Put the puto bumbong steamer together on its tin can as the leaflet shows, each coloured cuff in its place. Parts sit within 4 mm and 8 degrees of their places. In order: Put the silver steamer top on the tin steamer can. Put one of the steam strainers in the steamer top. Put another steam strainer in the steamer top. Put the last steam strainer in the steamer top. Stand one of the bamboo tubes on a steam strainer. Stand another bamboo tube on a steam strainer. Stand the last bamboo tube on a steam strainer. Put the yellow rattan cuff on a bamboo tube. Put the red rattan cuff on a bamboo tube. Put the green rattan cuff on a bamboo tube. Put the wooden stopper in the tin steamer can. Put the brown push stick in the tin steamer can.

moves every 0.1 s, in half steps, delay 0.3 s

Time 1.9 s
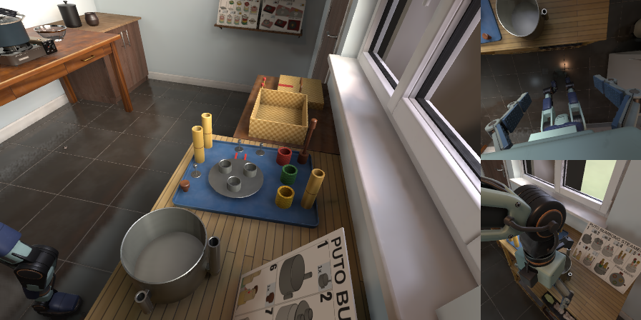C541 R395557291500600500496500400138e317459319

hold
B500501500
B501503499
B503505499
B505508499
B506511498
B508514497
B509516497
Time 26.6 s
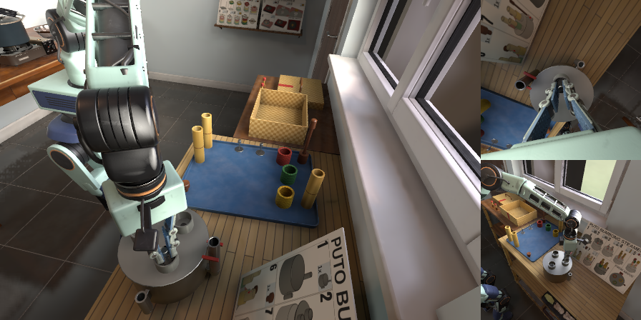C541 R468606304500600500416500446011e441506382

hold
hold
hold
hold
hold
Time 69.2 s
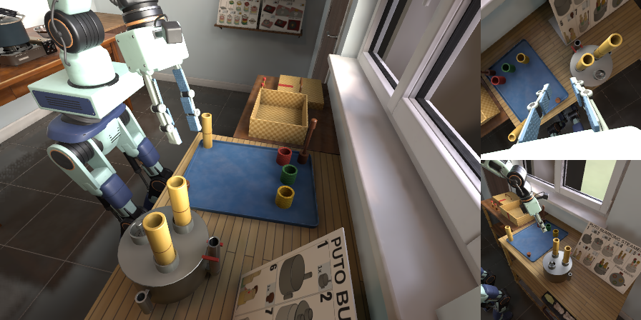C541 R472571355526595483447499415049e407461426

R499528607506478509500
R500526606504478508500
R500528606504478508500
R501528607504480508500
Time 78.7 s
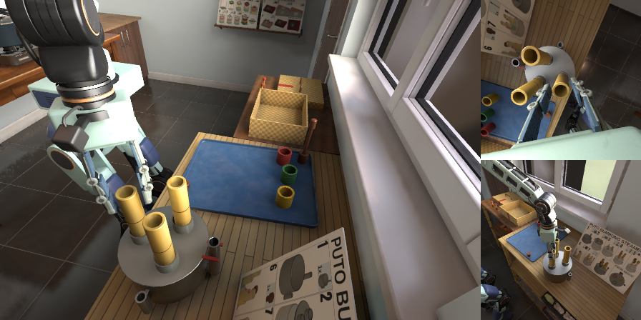C541 R452586319505599490408501460048e427477402

R548424526500492500500
R563450536499486502500e508494529
R579478545497482500500e519500527
R588504550498480499500
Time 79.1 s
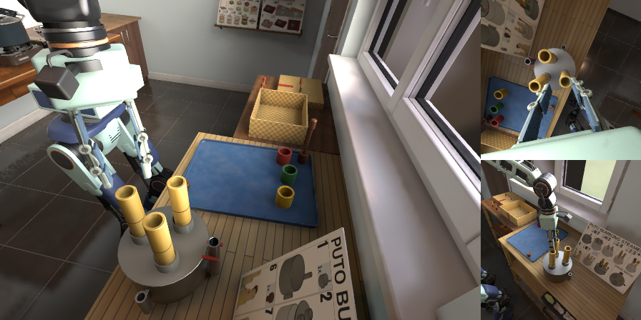C541 R455568321506599490409501458048e424473407

R588524550498478499500
R589538548498476499519
R586546548497474498500
R583552546498474496500
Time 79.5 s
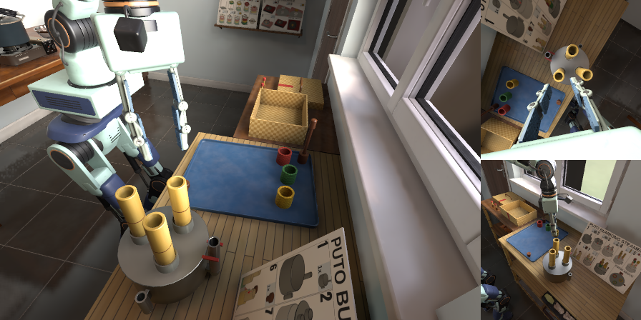C541 R471562330507599489415500447048e427472413

R580556546498474496500
R580558544498474496500
R577560544500476497500
R576562543500476497500
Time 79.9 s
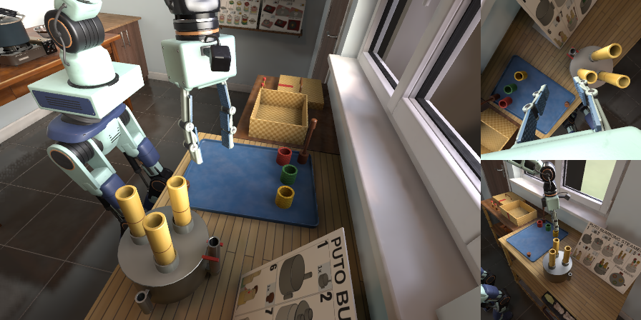C541 R490572340510599489426500432066e434476415

R576562543498476496500
R574564544498478496500
R576562543498480496500
R576564543498480496500
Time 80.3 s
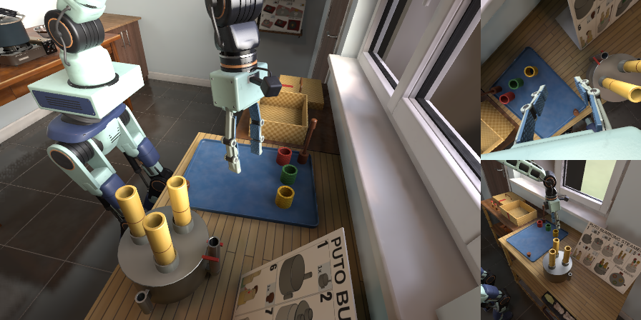C541 R507585349513599491440500420067e442483414

R574566541498482496500
R570568541500486497500
R566570538500488497500
R551568529500490497500
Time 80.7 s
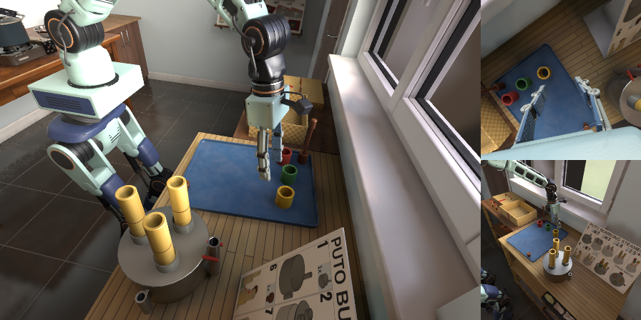C541 R524599358516598492454500411067e451492414

R531562519
R514548505
R504540501
R501528498498500499500
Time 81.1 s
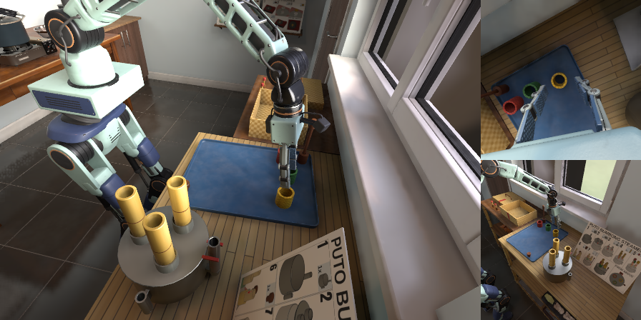C541 R538614366518598493463500407067e460505414

R500516500
hold
hold
hold
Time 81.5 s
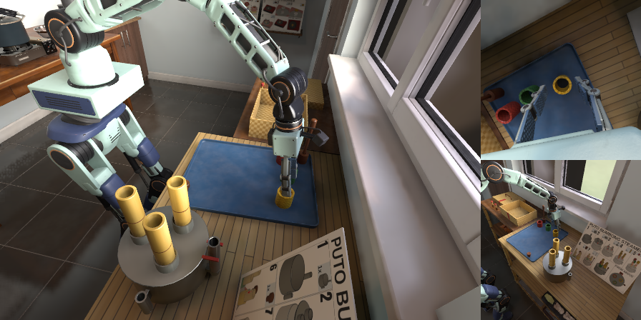C541 R540623367518598493463500407067e463511413

hold
R498516499
R498532499e507518500
R498542499501498498500e510524500
R500542500e508524496
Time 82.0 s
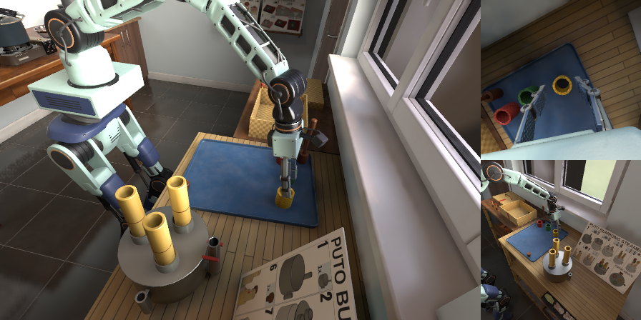C541 R540623367519598492463500407067e463511413

R498538499e508522493
R500530500e507518498
R502516501e504510498
Re500502497
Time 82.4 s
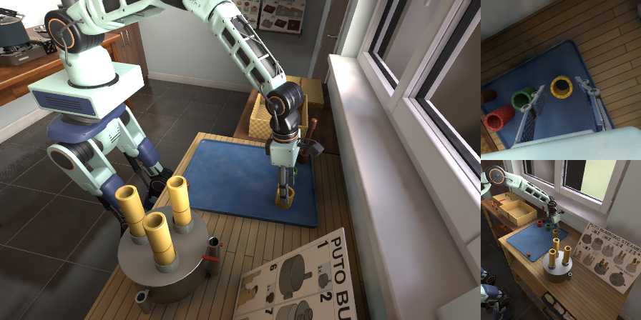C541 R540631367519598493464501407067e465516413

hold
R500500500500500500460
R500500500500500500460
R500500500500500500460
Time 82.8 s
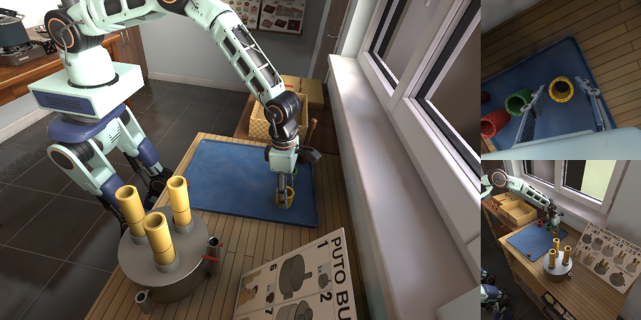C541 R540636367519598493464500407067e465518412

R500500500500500500460
R500500500500500500490
R499500502500500500490
R500496500500500500490
